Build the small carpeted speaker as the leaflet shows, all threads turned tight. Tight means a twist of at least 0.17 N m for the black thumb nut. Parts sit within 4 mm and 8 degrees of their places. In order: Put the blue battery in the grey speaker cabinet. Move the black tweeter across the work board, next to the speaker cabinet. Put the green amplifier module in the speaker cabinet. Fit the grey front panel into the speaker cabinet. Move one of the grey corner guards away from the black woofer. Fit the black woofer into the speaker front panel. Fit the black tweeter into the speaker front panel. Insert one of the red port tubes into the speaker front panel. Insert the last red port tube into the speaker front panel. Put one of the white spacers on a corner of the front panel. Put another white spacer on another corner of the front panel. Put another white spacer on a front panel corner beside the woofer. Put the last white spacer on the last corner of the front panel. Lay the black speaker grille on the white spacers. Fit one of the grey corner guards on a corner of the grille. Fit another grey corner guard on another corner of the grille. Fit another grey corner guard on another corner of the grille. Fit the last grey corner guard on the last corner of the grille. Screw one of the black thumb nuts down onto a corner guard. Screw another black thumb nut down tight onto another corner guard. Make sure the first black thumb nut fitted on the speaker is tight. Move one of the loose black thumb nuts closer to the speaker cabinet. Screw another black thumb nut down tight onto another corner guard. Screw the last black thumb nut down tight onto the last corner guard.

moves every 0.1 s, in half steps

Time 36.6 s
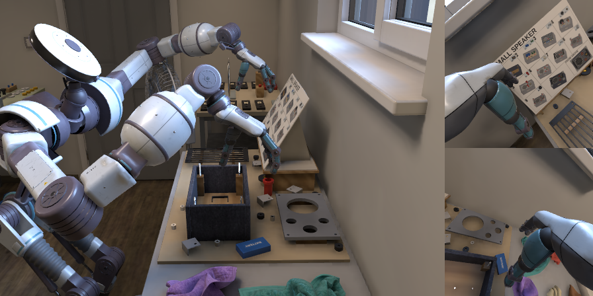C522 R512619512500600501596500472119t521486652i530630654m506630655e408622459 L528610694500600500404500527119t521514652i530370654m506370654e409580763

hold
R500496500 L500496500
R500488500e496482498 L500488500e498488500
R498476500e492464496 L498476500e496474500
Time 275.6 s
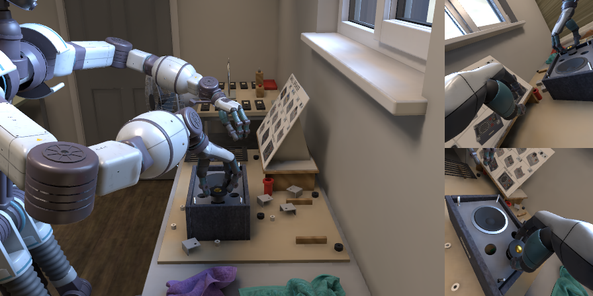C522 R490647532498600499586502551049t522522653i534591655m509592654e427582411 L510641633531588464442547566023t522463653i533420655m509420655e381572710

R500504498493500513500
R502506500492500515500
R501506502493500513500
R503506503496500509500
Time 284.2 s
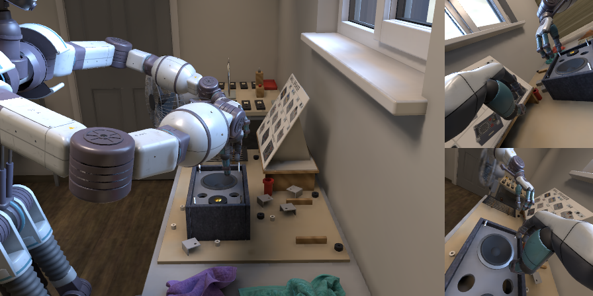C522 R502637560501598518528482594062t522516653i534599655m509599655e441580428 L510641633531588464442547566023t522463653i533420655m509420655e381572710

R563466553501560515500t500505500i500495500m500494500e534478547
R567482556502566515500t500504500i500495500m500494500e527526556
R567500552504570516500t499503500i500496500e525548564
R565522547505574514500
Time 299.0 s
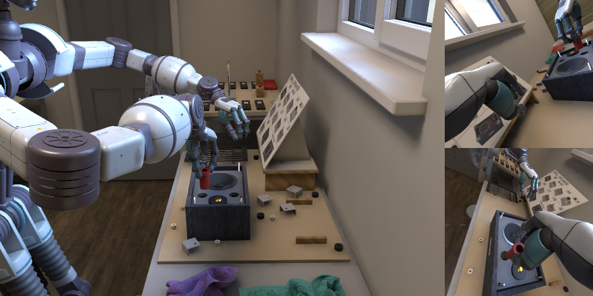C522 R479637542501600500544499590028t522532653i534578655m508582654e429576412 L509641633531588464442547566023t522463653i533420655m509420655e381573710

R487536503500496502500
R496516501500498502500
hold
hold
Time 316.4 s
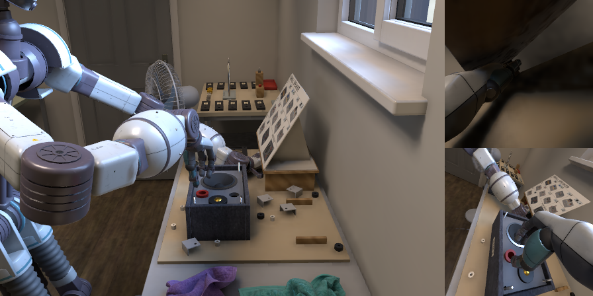C522 R477643543504600507542492590040t521527653i533588655m509588655e426582409 L546695662538581546452559435017t573372592i537325623m506344649e416624667

L517500531501482502500
L516498529503484503500
L511498523503486503500
L505502514
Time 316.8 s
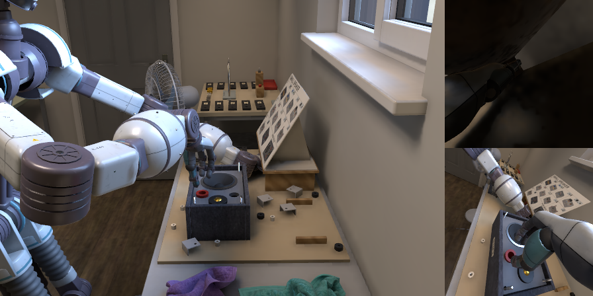C522 R477643543504600507542492590040t521527653i533588655m509588655e426582409 L549695668531581550459559431017t573372592i537325623m506344649e421625661

hold
L500500500
hold
L498500500500498500500
L489500501500492500500
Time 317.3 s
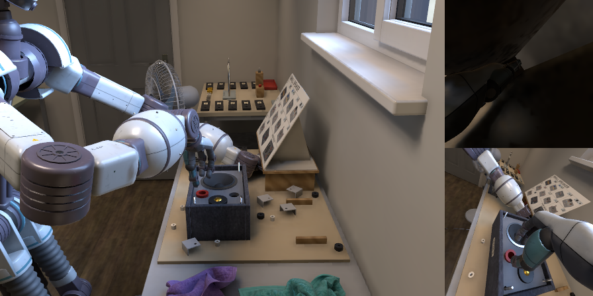C522 R477643543504600507542492590040t521527653i533588655m509588655e426582409 L548695668530581551459559430017t573372592i537325623m506344649e421625660

L479500503500488500500
L472500503500484500500
L472500503500482500500
L473500501502482500500
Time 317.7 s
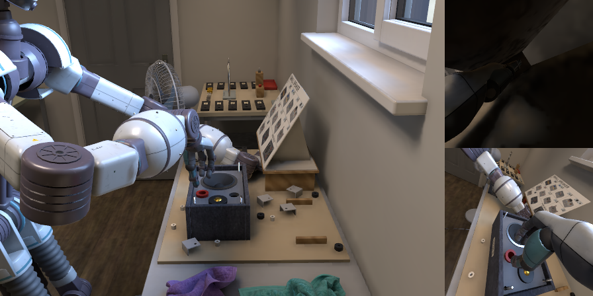C522 R477643543504600507542492590040t521527653i533588655m509588655e426582409 L543695669525581553467559426017t573372592i537325623m506344649e420627659

L473500501502484500500e503502495
L471500501500486500500
L470500503500486500500
L470502503500486502500
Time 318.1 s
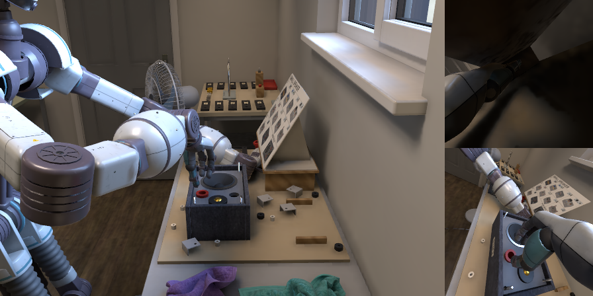C522 R477643543504600507542492590040t521527653i533588655m509588655e426582409 L536695669519580557476560423017t573372592i537325623m506344649e420627659

L471500501500488502500
L471500501501490502500
L475500502502492500500
L485500501
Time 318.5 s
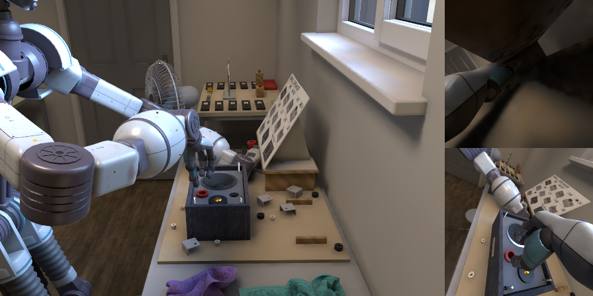C522 R477643543504600507542492590040t521527653i533588655m509588655e426582409 L530695669515580558481560422017t573372592i537325623m506344649e418629660

hold
hold
hold
L497500497
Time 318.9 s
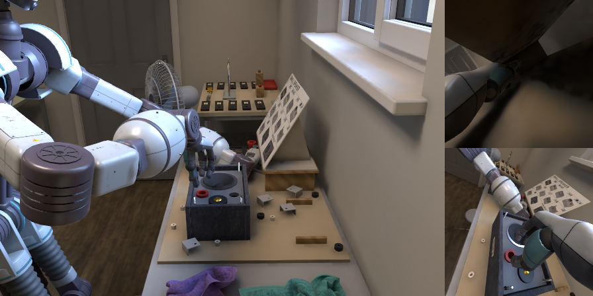C522 R477643543504600507542492590040t521527653i533588655m509588655e426582409 L530695669515580558481560422017t573372592i537325623m506344649e418629660

L494500499500498500500
hold
L499500498500502500500
L503500488500512502500
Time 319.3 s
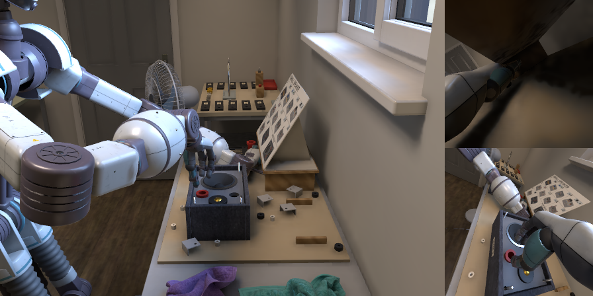C522 R477643543504600507542492590040t521527653i533588655m509588655e426582409 L529695669515580558480560422017t573372592i537325623m506344649e417629660

L505500481500522502500
L503500478500532502500e477484542
L499500481500538502500e468478554
L492498473499540504500e463478557
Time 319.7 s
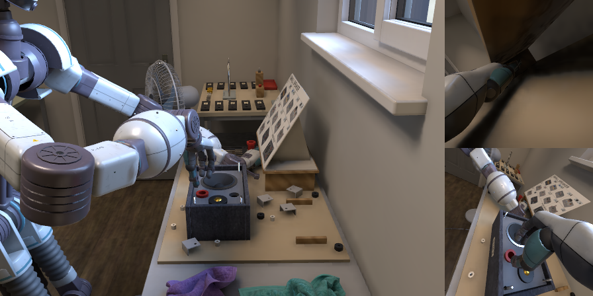C522 R477643543504600507542492590040t521527653i533588655m509588655e426582409 L530695664526580553461559429017t573372592i537325623m506344649e413627668

L484500463499542504500e460480554
L476500455498542501500e458480553
L470498453499542498500e455476555
L458500454497542497500
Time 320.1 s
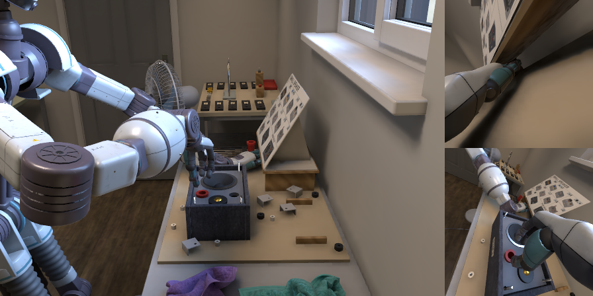C522 R477643543504600507542492590040t521527653i533588655m509588655e426582409 L526695654541581543441559445017t573372592i537325623m506344649e405622678

L447502458497542497500
L437496462497542495500
L432492467497542495500
L430484474497538497500e440454559
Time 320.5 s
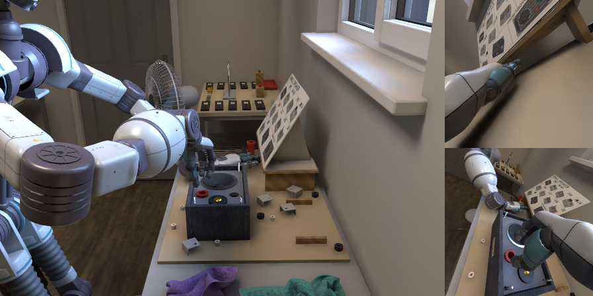C522 R477643544504600507542492590040t521527653i533588655m509588655e426582409 L513694646553580528429560464017t573372592i537325623m506344649e393617690

L431472481496534499500e442444558
L427456494495532503500e437428563
L426440508496534507500e427410568
L427420519496534516500e421386571
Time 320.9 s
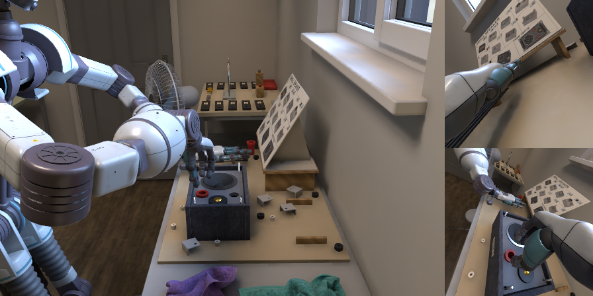C522 R477643543503600507542492590040t521527653i533588655m509588655e426582409 L498684644556582514420557481017t573372592i537325623m506344649e380602703

L430408526494534525500e414370565
L441400539494536532500e408362555
L451404550496536534500
L469420552497532530500
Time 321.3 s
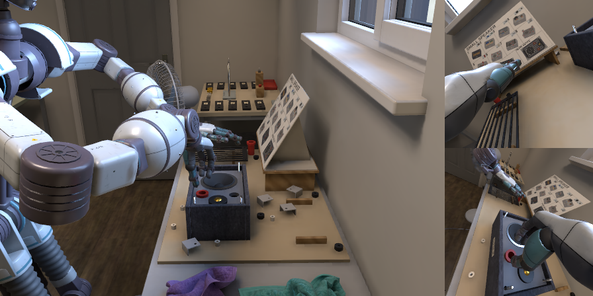C522 R477643543504600507542492590040t521527653i533588655m509588655e426582409 L485665652538592500408538502017t573372592i537325623m506344649e362576715

L484438549498524524500
L492458539498518516500
L499476522
hold
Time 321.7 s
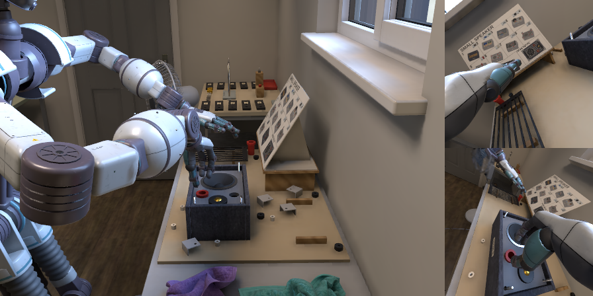C522 R477643543504600507542492590040t521527653i533588655m509588655e426582409 L483658658529596496405529511017t573372592i537325623m506344649e353566717

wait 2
Lt502502501i500501501
Lt517517511i499510510m500503501
Lt526552533i498525521m502511503
Lt505587552i498537526m503519505
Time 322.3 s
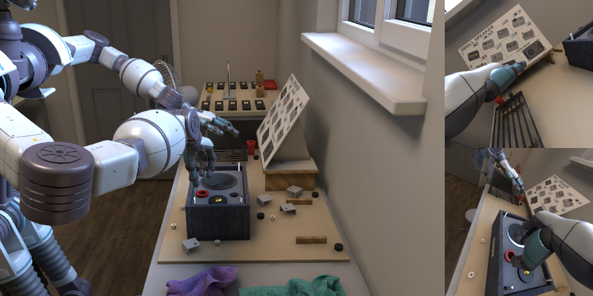C522 R477643543504600507542492590040t521527653i533588655m509588655e426582409 L483657658529596496405529511028t589390605i536336634m506349650e353566717

Lt456608550m503521504
Lt427593528i499521510
hold
Lt470526496
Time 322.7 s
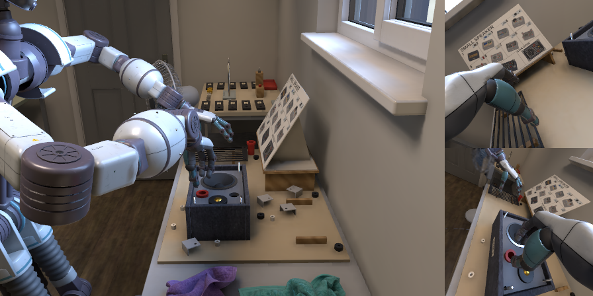C522 R477643543504600507542492590040t521527653i533588655m509588655e426582409 L483658658529596496405529511115t532505654i534369653m509369654e353566717

Lt489509497
R505500489 L510500509503502503500t496497500i500506501m500504500
R515500463504504499500 L534498527510508511500t498491501i500509501m500507500
R524498444507506498500 L552494540515516514500t499488501i500511500m500509500
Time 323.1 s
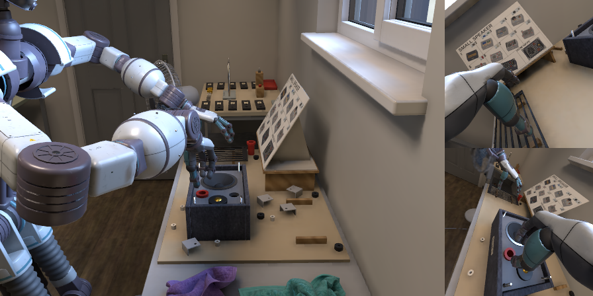C522 R479642541504600508543491590040t521527653i533588655m509588655e423582407 L486658661526597498404526514113t522508653i534376655m509373654e355567716

R528500439507506496500 L554492540517522515500t500489501i500510500m500510500
R525500442507506496500 L549494537517526515500t500489500i500510500m500511500
R522500446507506496500e459492465 L546496538517526515500t500489500i500510500m500511500
R524498444510508494500e457492465 L543496535514530512500t500489500i500511500m500511500
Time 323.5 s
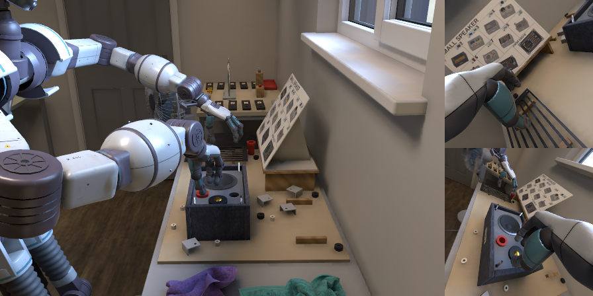C522 R484642528507599513547485587040t521527653i533588655m509588655e414581399 L496656669516599506407513533085t521494653i534390655m509387654e364570715

R527498441512510495500 L539496532512536509500t500489500i500511500m500511500
R527502434512510495500 L534500529511540507500t500490500i500511500m500511500
R527498433512510493500 L534496527509542504500t500497500i500505500m500510500
R529500427513512491500 L532496529507546504500t500498500i500504500m500505500
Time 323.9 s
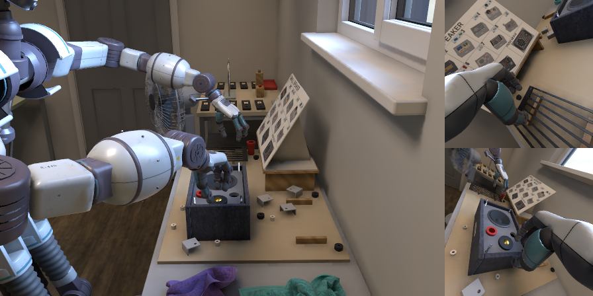C522 R490642515513597521552475582040t521527653i533588655m509588655e404580391 L504656676513599510419505559061t521482653i534402655m509400654e372573713

R531502423513512491500 L530498528507550504500t500498500m500504500
R536500414515514489500 L532498529506556501500t500501500i500501500m500501500
R541500403516514487500e442492469 L535498531504562501500t500493499i500504499m500505499
R542502397516514487500e445494474 L535500531504568501500t500499500i500501500m500501500
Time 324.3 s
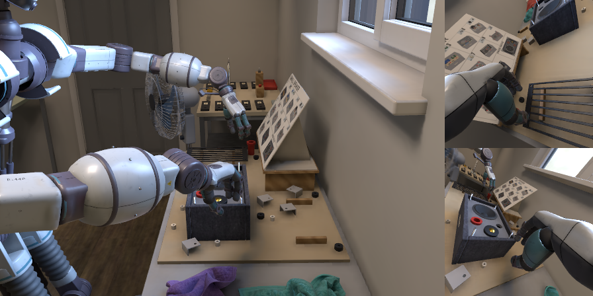C522 R498642497523593529557463573040t521527653i533588655m509588655e392580384 L511655682515599507449501586056t521481653i534405654m509404654e384578708

R543500401513512489500 L537498532504570501500t500496500i500502500m500502500
R537500417510510492500 L537498532504568501500t500501500i500498500m500498500
R528502437507508496500 L535500533503566503500m500499500
R517500463503504497500 L532498531501556502500i500498500
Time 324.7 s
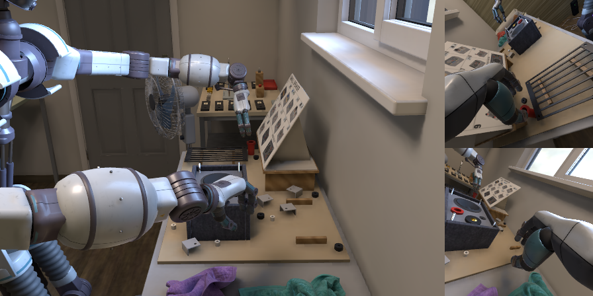C522 R506641480531589534560454565040t521527653i533588655m509588655e383582381 L518654688518598500497501600054t521479653i534405654m509404654e405584696

L527498523504540501500
R500500498 L517500516504524501500
L506498510503512503500
hold
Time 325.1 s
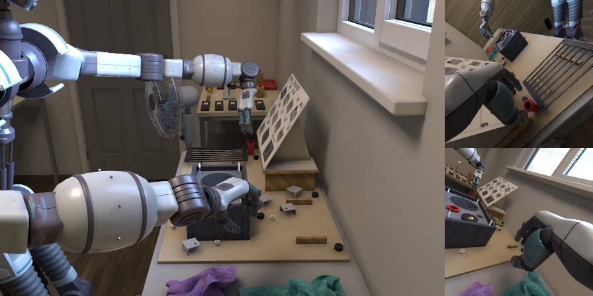C522 R507641478532588534560453565040t521527653i533588655m509588655e383582381 L522654691517598495518502598055t521480653i534404654m509404654e419584686

L500500500504502501500
hold
hold
hold
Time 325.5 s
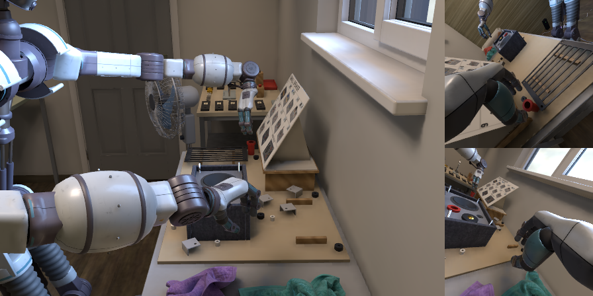C522 R507641478532588534560453565040t521527653i533588655m509588655e383582381 L522654691517598497519500598055t521480653i534404654m509404654e419584686

hold
hold
R500498500
hold
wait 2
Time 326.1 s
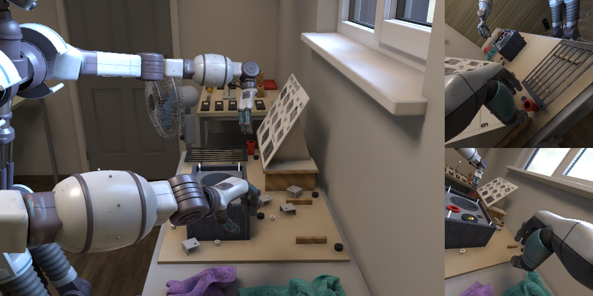C522 R507641478532588534560453565040t521527653i533588655m509588655e383582381 L522654691517598497519500598055t521480653i534404654m509404654e419584686

L503520497
L503540495500498500500
L506552493
L507550498
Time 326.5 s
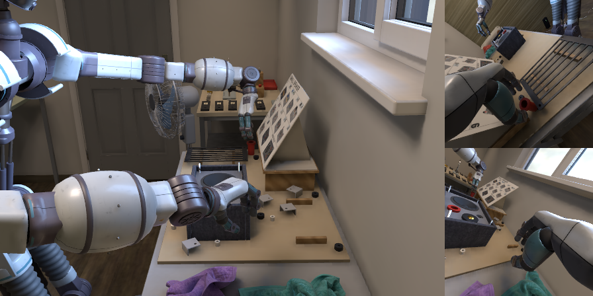C522 R507641478532588534560453565040t521527653i533588655m509588655e383582381 L522661691517599497518500598055t521480653i534404654m509404654e421587683

L507544496
L506536500
L504520499
hold
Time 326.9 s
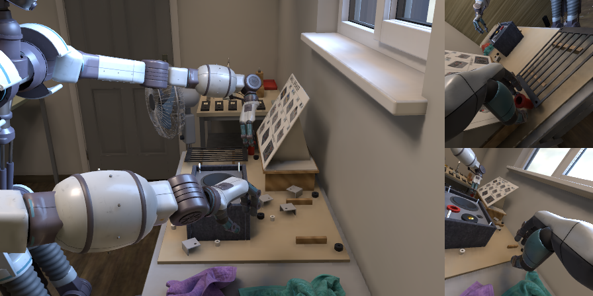C522 R507641478532588534560453565040t521527653i533588655m509588655e383582381 L524668690517599497518500598055t521480653i534404654m509404654e424591679

hold
hold
Lt500498500i500501500m500501500
L500500500500502500500t500495500i500505500m500505500
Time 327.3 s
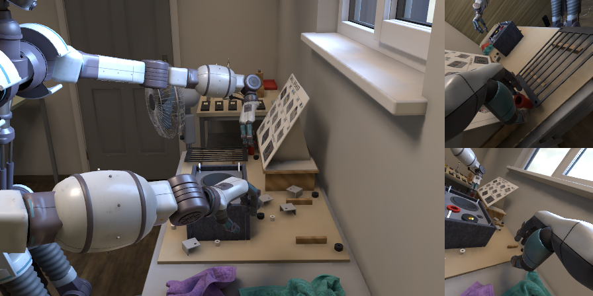C522 R507641478532588534560453565040t521527653i533588655m509588655e383582381 L524668690517598497518500598054t521479653i534404654m509405654e424591679

hold
L500500500500500500500t500496500i500504500m500505500
L500500500t500497500i500504500m500504500
Lt500497500i500504500m500504500
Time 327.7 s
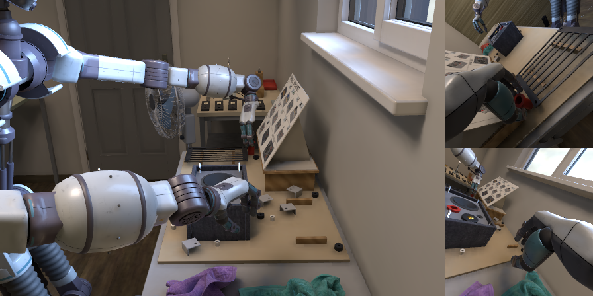C522 R507641478532588534560453565040t521527653i533588655m509588655e383582381 L524668690517598497518500598043t522474653i534410654m509411654e424591679

Lt500497500i500504500m500504500
Lt500496500i500504500m500504500
Li500504500m500504500
Lt500496500i500504500m500504500
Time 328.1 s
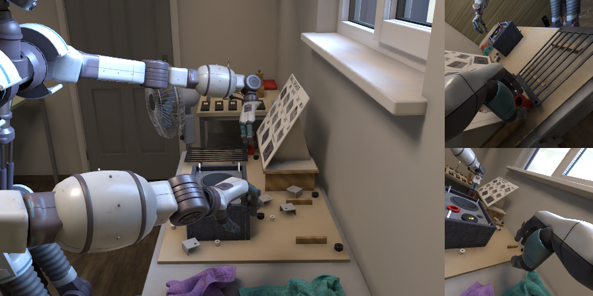C522 R507641478532588534560453565040t521527653i533588655m509588655e383582381 L524668690517598497518500598034t522471653i534415654m509416654e424591679

Lt500496500i500504500m500505500
Lt499501500i500504500m500499500
L500496500i500504500
L500476500t500498499i500499500m500502499
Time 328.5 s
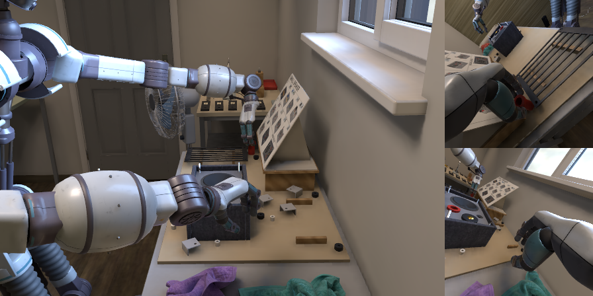C522 R507641478532588534560453565040t521527653i533588655m509588655e383582381 L524668690517599497518500598033t521471653i534420654m509416654e424591679

L500452498t501486497i499504499m500507498
L498434493500498500500t502476494i499509497m499512496
L495432480t503471491i498513496m499514495e472470536
L493430455500498500500t499508502i501498501m500498502e462470544
